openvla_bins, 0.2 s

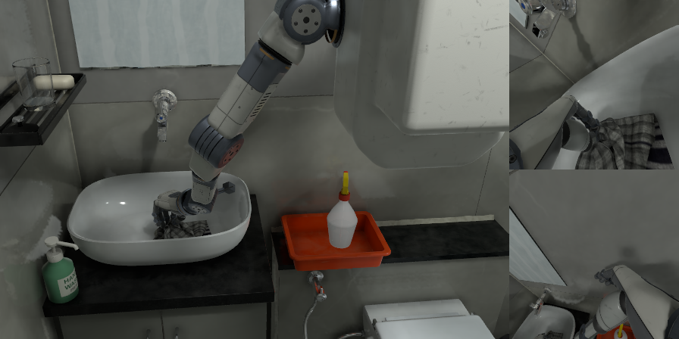R 265 -459 1165, -74 63 22, -7 -40 91, 96, tips 15 -12 123, 21 106 124, 4 106 125, -13 107 122, -28 104 102. L -222 141 1327, -25 73 63, 63 62 -47, 0, tips 14 -39 124, 22 -51 126, 6 -50 126, -12 -47 122, -28 -49 109. Camera 1544, 0 -89 -46

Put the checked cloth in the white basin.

128 128 128 128 128 128 255 128 128 128 128 128 128 128 128 128 128 128 128 128 128 128 128 130 130 128 128 128 0 128 128 128 128 128 128 128 128 128 128 128 128 128 128 128
